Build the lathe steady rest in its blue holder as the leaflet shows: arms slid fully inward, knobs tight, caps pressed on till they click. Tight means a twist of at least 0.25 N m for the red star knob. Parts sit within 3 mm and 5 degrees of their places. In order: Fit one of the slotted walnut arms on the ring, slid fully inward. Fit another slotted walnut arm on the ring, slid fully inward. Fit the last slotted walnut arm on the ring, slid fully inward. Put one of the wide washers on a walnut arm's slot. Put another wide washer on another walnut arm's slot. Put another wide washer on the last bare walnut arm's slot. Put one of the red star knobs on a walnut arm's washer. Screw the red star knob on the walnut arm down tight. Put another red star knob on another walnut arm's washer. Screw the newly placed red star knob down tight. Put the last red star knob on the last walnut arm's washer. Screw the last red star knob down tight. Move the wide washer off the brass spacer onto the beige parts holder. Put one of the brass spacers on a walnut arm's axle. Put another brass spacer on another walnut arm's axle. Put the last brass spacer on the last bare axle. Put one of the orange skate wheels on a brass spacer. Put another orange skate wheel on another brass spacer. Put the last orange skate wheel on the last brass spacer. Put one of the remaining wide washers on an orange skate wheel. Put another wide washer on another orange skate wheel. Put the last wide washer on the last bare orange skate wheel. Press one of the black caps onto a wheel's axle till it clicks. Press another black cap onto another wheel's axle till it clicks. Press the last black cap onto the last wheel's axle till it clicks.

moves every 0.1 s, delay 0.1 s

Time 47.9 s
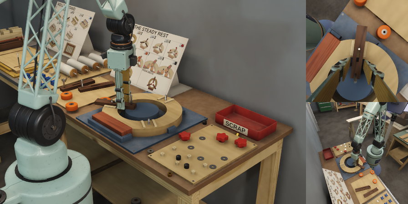C525 R468691656500600500532500595056e430509601

R498480502500498500500
R492473512500492500500
R485474524500487500500
R479484537499485501500
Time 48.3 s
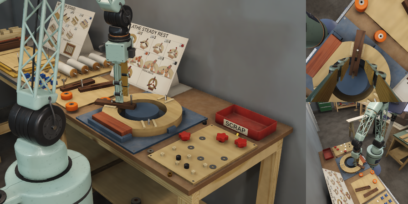C525 R466682660501600501524499597056e426508596

R475496544499485501500
R473504548500485501500
R471504547501485502500
R472506547502486502500
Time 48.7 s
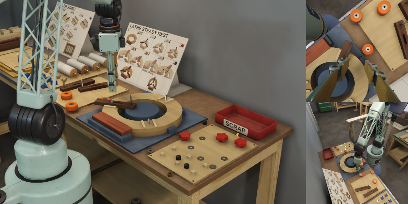C525 R454680681502600498499502600056e422510607

R471506547502486502500
R471505547502486502500
R472505548502486502500
R472506548502487502500
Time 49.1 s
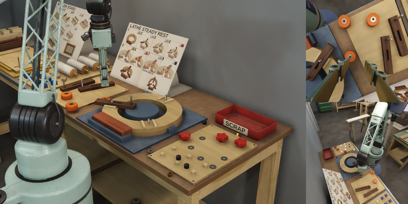C525 R442682701502600498478502598056e419515622

R472506547502487502500
R473506545502487502500
R475505541502488502500
R481504532502491502500
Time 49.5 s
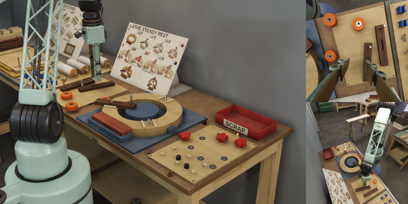C525 R431684719501600498462502592056e416519632

R487503521503494502500
R494501510503496501500
R498501503
R500500501501500501500
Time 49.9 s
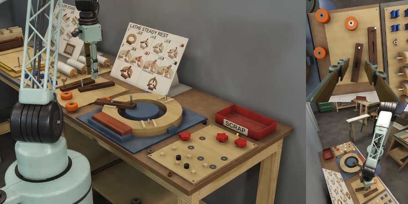C525 R427685726501600499454501589056e414522639

hold
hold
R496508498
R493515496
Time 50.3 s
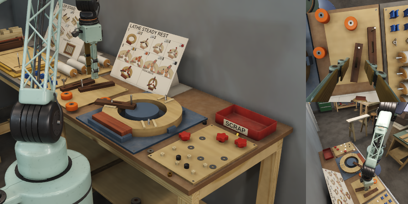C525 R427685726500600500454500589056e414522639

R491521495
R492523496
R494522497
R497518499
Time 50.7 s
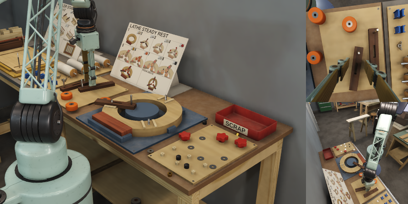C525 R423696724500600499454500589056e413525644

R499513500
R500511500
hold
hold
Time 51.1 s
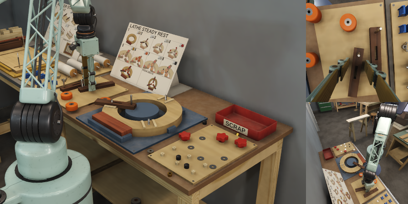C525 R423700724500600500454500589056e413527647

hold
R500500500500500500468
hold
hold
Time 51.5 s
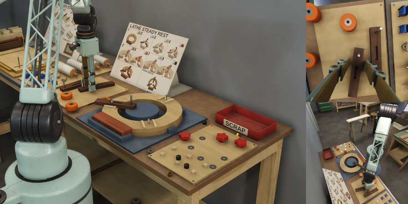C525 R423700724500600500454500589055e413527647

hold
hold
hold
hold
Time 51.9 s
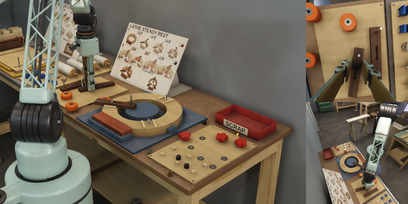C525 R423700724500600500454500589033e413527647

hold
R500495500
R500484500
R500476500
R500475500
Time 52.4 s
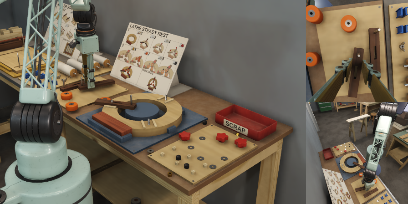C525 R423696724500600500454500589033e413526645

R500483500500500500500
R500492500
hold
hold
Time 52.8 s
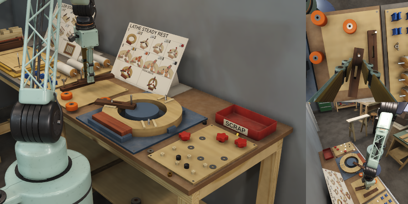C525 R423690724500600500454500589033e413523640

R508499495500499500500
R517497488
R527494480501498500500
R535492475500497500500
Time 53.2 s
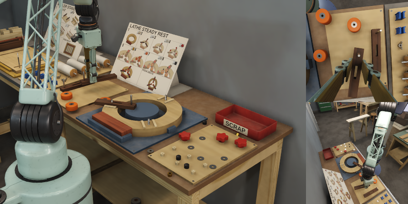C525 R429689719499600501453499588033e416521636

R540491471499497499500
R541491470498497499500
R542491470499497498500
R543492469498497498500
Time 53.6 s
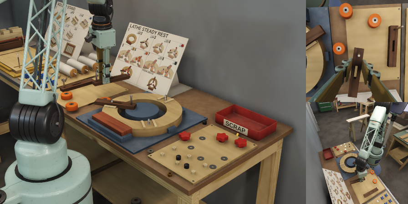C525 R447685707498600502448498586033e423517625

R542492469498497498500
R542492470498497498500
R542491469498496498500
R542491470498496498500
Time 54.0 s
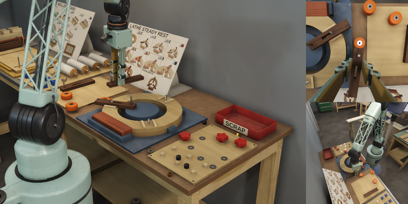C525 R466681694498600502444498583033e430514616

R542491470498497498500
R542491470498497498500
R542492470498497498500
R543492470498497498500
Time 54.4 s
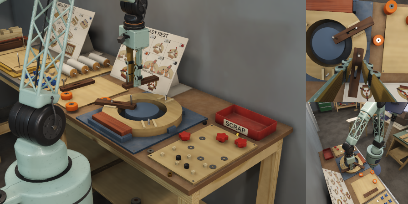C525 R484677680498600501440498580033e436513608

R543493470498496498500
R542496470498496497500
R536507474498496497500
R528518480499497498500
